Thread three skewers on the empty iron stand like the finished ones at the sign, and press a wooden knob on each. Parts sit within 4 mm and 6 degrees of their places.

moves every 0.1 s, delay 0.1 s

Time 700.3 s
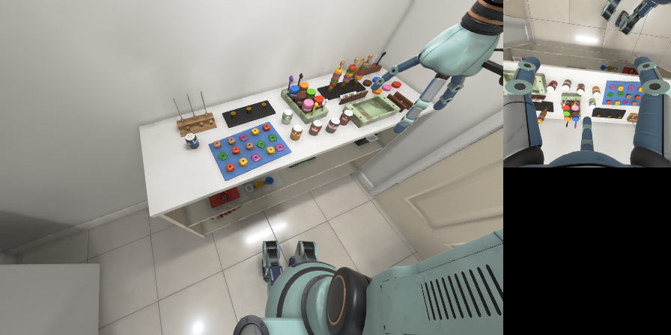C561 R588571331500600500400500500142t500418647i571541647m429541647e554508251

hold
R500498500
R500492500e500493500
R500485500e500485500
R500479501e500480500
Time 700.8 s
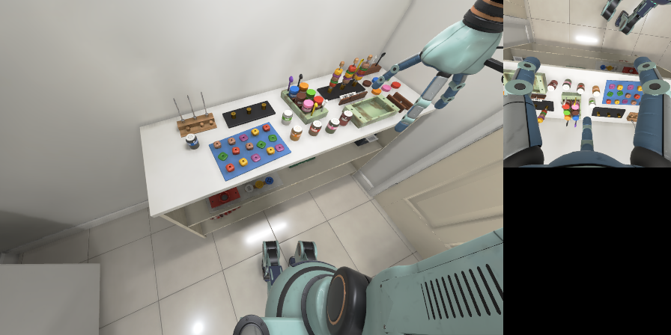C561 R593565335500600500400500499142t500418647i571541647m429541647e559504255

R500475501e500479500
R500475500e500479500
R500477500e500479499
R500479501e500478499
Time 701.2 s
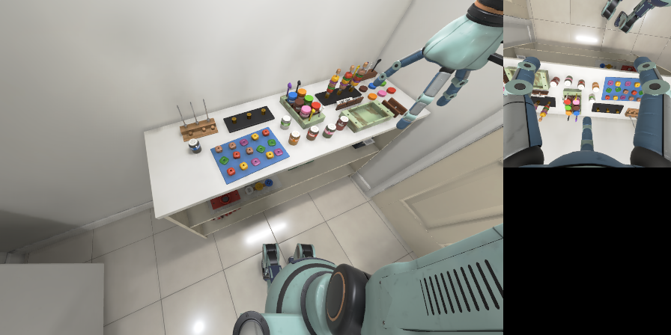C561 R593566330500600500400500501142t500418647i571541647m429541647e558507251

R500478501501500500500e500477499
R500479501e500477499
R500479500e500477500
R500480500e501476500
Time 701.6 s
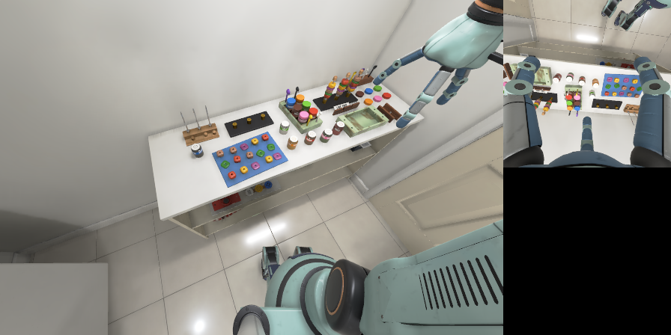C561 R590566333500600501400500500142t500418647i571541647m429541647e555506252

R500480500e501475500
R500482500e501475500
R500487500499500500500e501476500
R500495499e501484501
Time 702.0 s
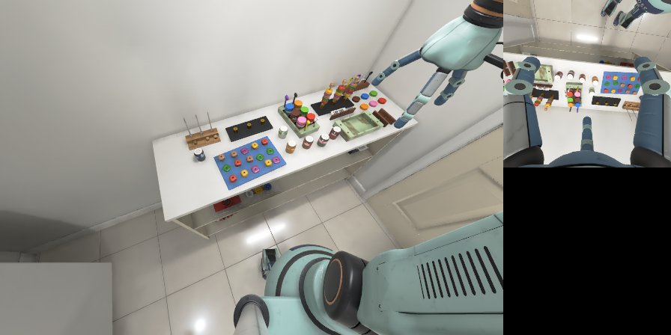C561 R591566332500600501400500501142t500418647i571541647m429541647e556505252

hold
hold
hold
R500498499
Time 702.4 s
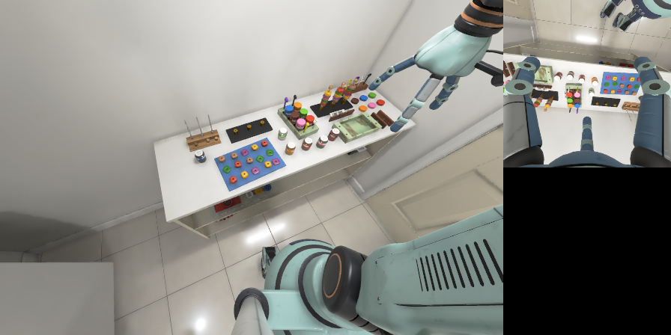C561 R589571331500600500400500501142t500418647i571541647m429541647e555505252

hold
B502502502
R500499500 B506507508
B511514516
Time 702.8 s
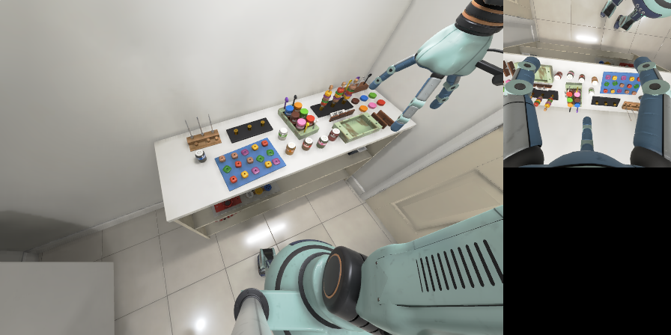C561 R589570332500600500400500500142t500418647i571541647m429541647e554505252

B516521523
B520527529
B523532533
B525534537
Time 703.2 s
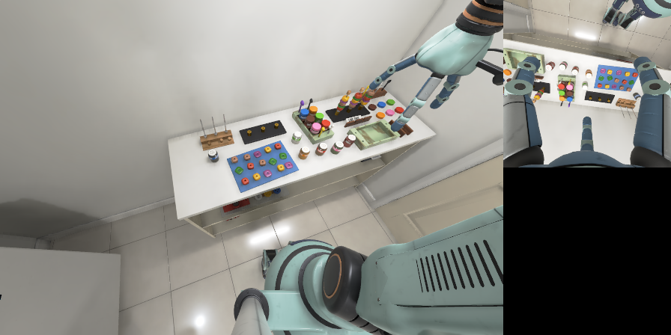C560 R587570335500600500400500499142t500418647i571541647m429541647e555504253

B526535538
B525534537
B524532535
B521528531
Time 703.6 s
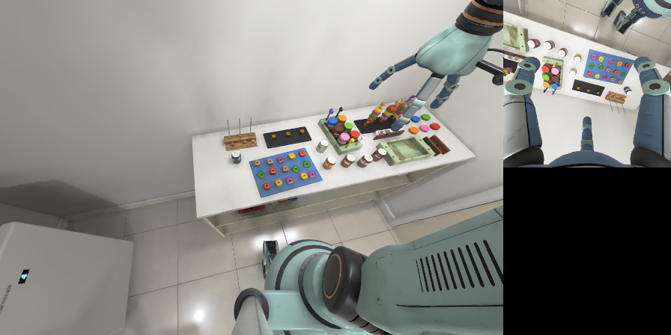C561 R587565340500600500400500498142t500418647i571541647m429541647e556500257

B517524526
B513517519
B508510511
hold
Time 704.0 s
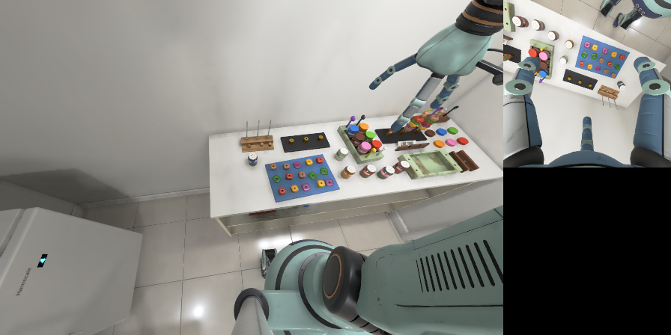C560 R589566336500600500400500501142t500418647i571541647m429541647e556501255

hold
hold
hold
hold
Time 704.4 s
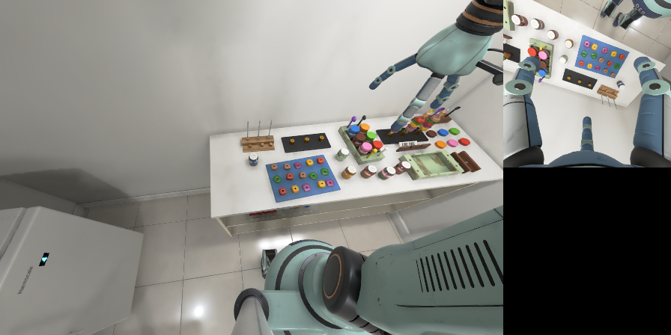C560 R590566335500600500400500501142t500418647i571541647m429541647e555501256

hold
hold
R495505505500501500500t500502500i498499500m502499500
R488512511t500512500i490494500m510494500
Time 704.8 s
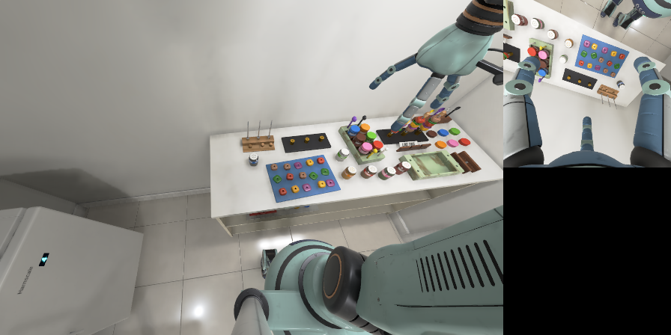C560 R590566335500600500400500501142t500418647i571541647m429541647e556501255

R481518517500502500500i490494500m510494500
R476523521500503500500t500510499i491495499m509495499
R472527526500503500500t500507499i491495499m509495499
R469531529500503500500t500506500i490495500m510495500
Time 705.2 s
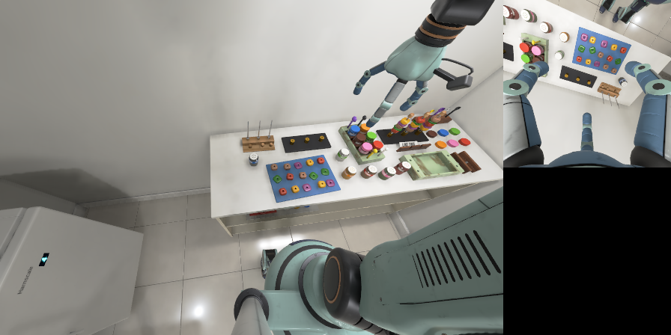C560 R581575343500600500400500505121t500431646i559534647m441534647e556501259

R468532530501504500500t500506500i489494500m511494500
R467532530501504501500t500506500i489494500m511494500
R467531530501504501500t500507500i490494500m510494500
R467532531501504501500t500508500i490494500m510494500
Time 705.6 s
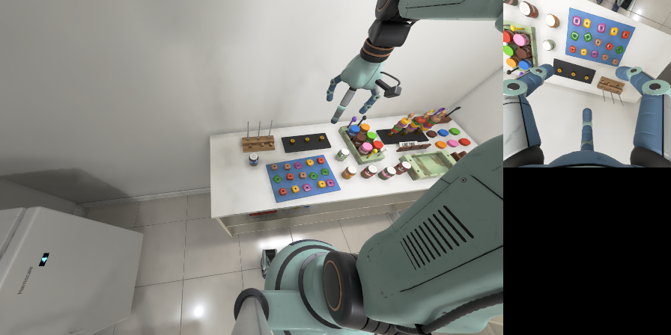C560 R567588356500600499401500510096t500439646i546527647m454527647e556504271

R466532531501503500500t500508500i490494500m510494500
R467532530501503500500t500509500i490494500m510494500
R467532530501504501500t500509500i490494500m510494500
R467532530500504501500t500511500i490494500m510494500
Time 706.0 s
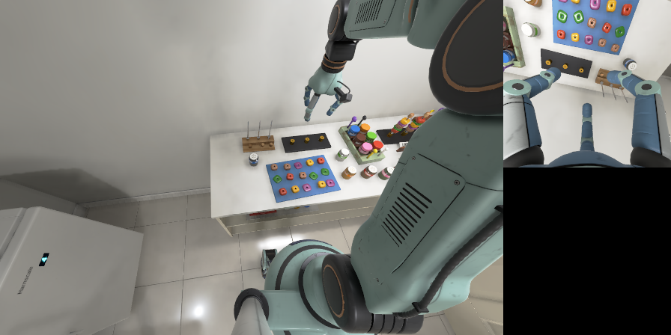C560 R553602369500600500401501515072t500449646i535520647m465520647e553510285

R467532531500504500500t500512500i490494500m510494500
R468532531501504500500t500512500i490494500m510494500
R467532530501503501500t500512500i489494500m511494500
R468532529501503501500t500512500i495497500m505497500
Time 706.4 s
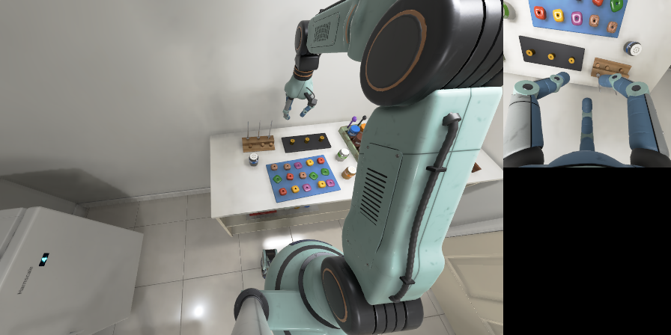C560 R538616382500600499402501521044t500464647i523514647m477514647e548521300

R470530528501504500500t500512500i495497500m505497500
R473526525501503500500t500512500i497498500m503498500
R478521520501502501500t500508497i486492494m514492494
R484516515501502501500t500504500i499499500m501499500
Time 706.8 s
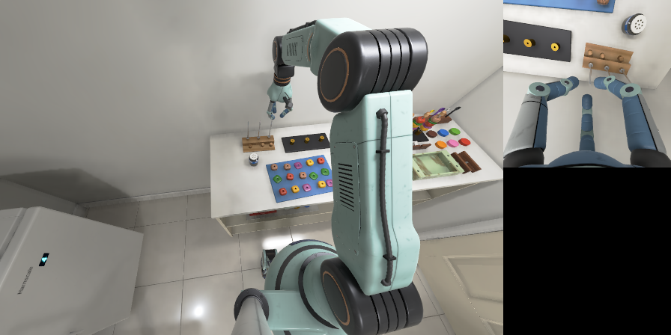C560 R526629394500600499403501525025t500479647i517510647m483510647e541534313

R490510510t500510496i487493493m513493493
R495505506t500520490i479488485m521488485
R498502502t500498501i505503502m495503502
hold
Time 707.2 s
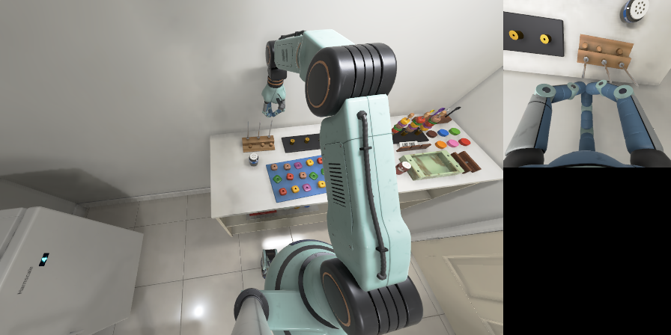C560 R522633398500600500404500527000t500491641i506502641m494502641e539540317

Rt500491505
hold
hold
R502506501
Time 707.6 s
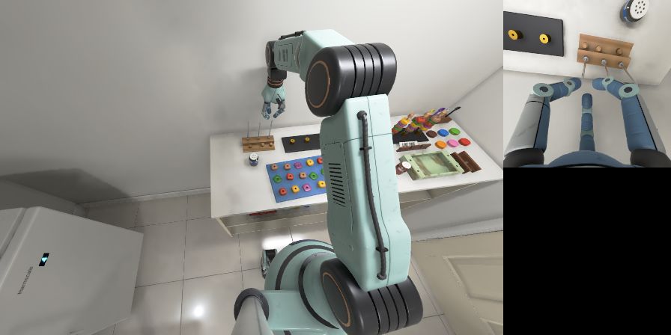C560 R522633398500600500404500527021t500481647i516509646m484509646e539540317

R504514501500501500500
R505523500
R504530499
R501535499500500499500
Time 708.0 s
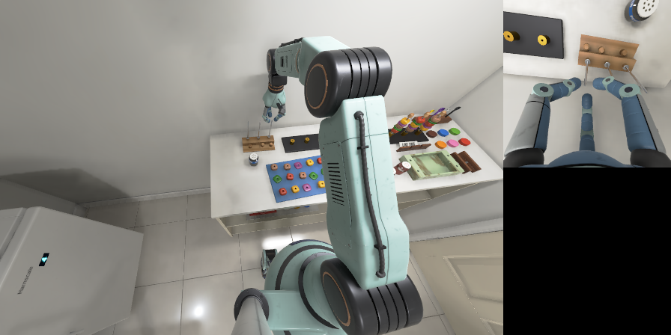C560 R523640398500600500404500528022t500481647i516509646m484509646e539542319

R499537499
R499532499
R500525499
R500515499
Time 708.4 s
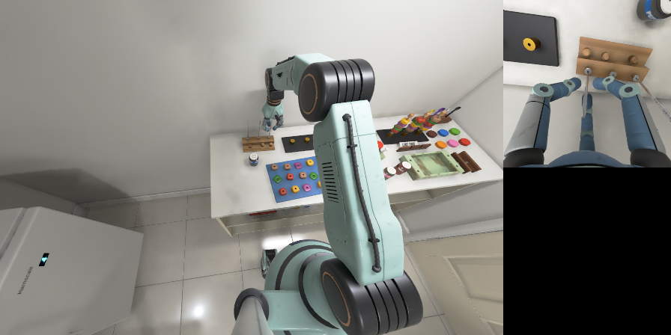C560 R523654397501600500404501528022t500481647i516509646m484509646e538548322

R499508499
hold
R500500500
hold
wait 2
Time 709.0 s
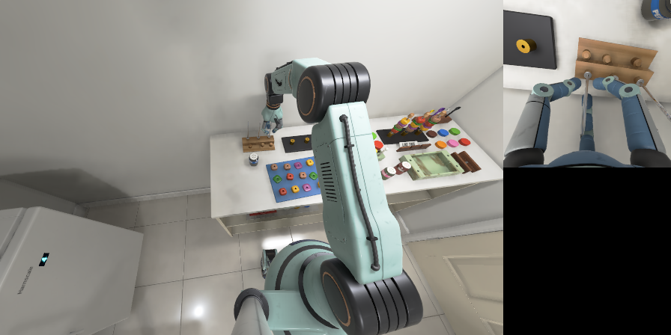C560 R523657397501600500404501528022t500481647i516509646m484509646e538550323

Rt500506500i496498500m504498500
hold
Rt500506500i496498500m504498500
Rt500506500i496497500m504497500
Rt500506500i496498500m504498500
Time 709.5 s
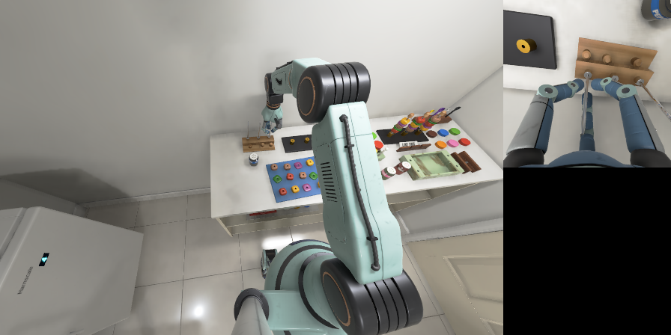C560 R523657397501600500404500528013t500487647i513508646m487508646e538550323

Rt500506500i496497500m504497500
Rt500506500i496497500m504497500
Ri496497500m504497500
Rt500502499i498499499m502499499
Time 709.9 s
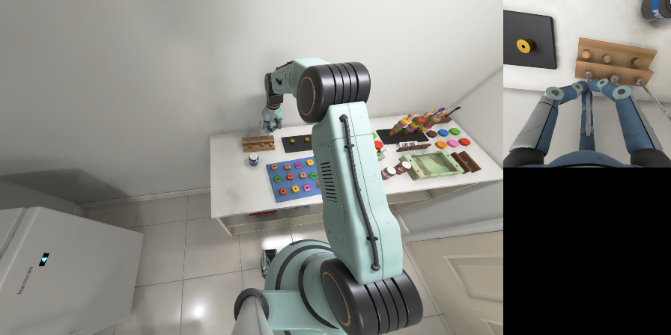C560 R523657397501600500404500528003t500493647i509505647m491505647e538550323

Rt500504497i494497496m506497496
Rt500507496i490495494m509496494
Rt500507496
R499500499t500506497
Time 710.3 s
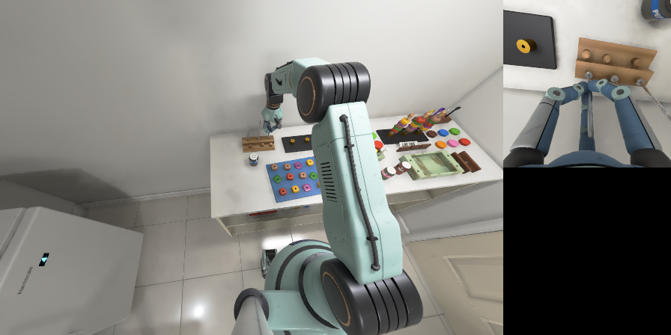C560 R523657397501600500404501528000t500495647i509504647m492504646e538550323

R498499497i491496495
R498495497i491497495m509496495
R499490498
R501483499
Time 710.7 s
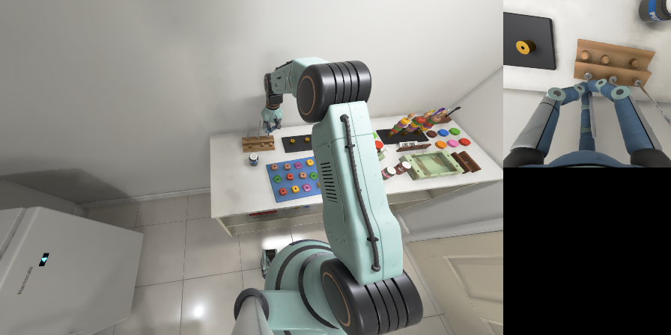C560 R523657396501600500404500528000t500496646i508504646m492504646e538549323

R505477499
R516478500
R533485500500501500500
R545492500500502500500i493496496m507496496
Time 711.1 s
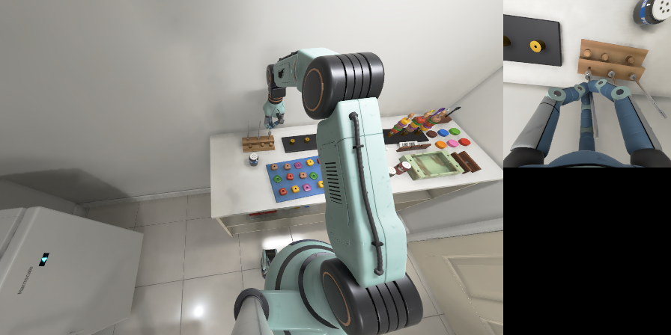C560 R526648396501600500404500528000t500497645i507504646m493504646e540544320

R550496500499503500500m507496496
R550497500t500505497
R550498500500502500500
R550499500500502500500
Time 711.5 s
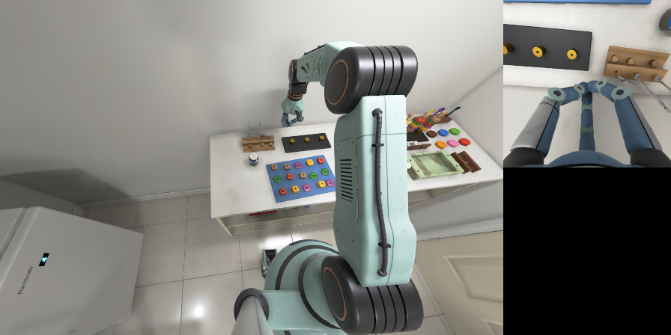C560 R546646396500600500405500531000t500496646i507504646m492504646e550541319

R550499500500502500500
R550499500500502500500t500502499i497498498m504498498
R550499500500502500500
R547499500500502499500m503499498
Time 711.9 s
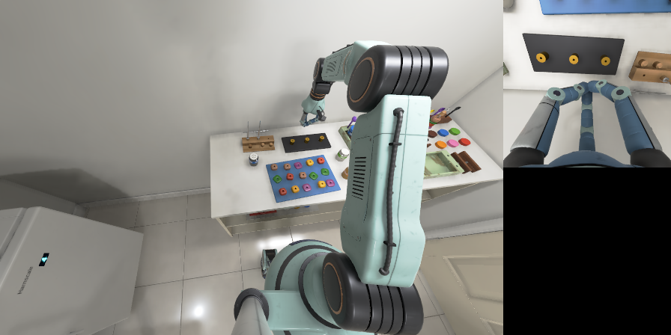C560 R567645396499600500406499534000t500495646i508504646m492504646e560541319

R544498500500502499500i496498498
R538498500
R529499500500501500500
R520500500
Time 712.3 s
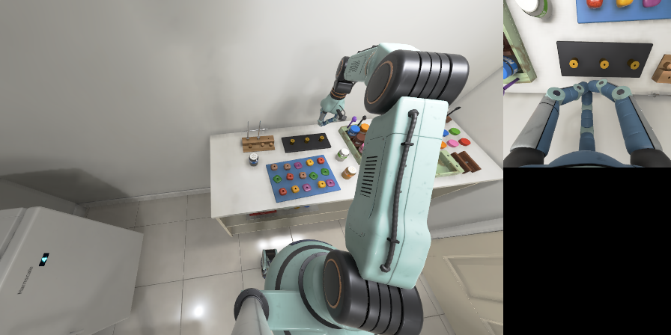C560 R586644396500600500407500536000t500495646i508505646m491505646e569544319

R512500500i496499498
R506499500
Rt500502498
R500500500i497498498
